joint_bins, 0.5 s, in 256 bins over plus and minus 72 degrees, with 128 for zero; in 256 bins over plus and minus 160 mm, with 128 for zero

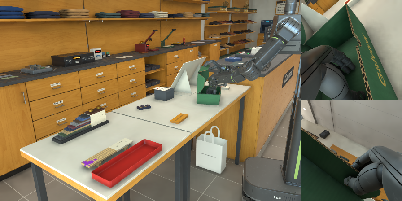R joints 12 19 -45 95 -100 -36 116, 560 -43 1041, 92 20 -33, 32 8 95, 0, tips 13 36 103, 17 45 103, 4 45 104, -10 44 102, -23 43 91. L joints 36 19 -62 67 67 -45 -45, 489 16 814, 0 -1 -100, -29 96 -1, 44, tips 11 -10 104, 17 -66 105, 4 -67 105, -11 -68 102, -23 -70 92. Torso joints 860. Base. Camera 298 1811 1372, 34 -89 -31, -94 -35 -3

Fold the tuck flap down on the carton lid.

127 129 128 129 127 127 128 0 124 101 146 128 141 135 128 140 135 127 136 131 127 130 129 128 128 128 128 128 128 128 132 128 128 128 128 128 128 128 128 128 128 128 128 128 128 128 128 128 128 128
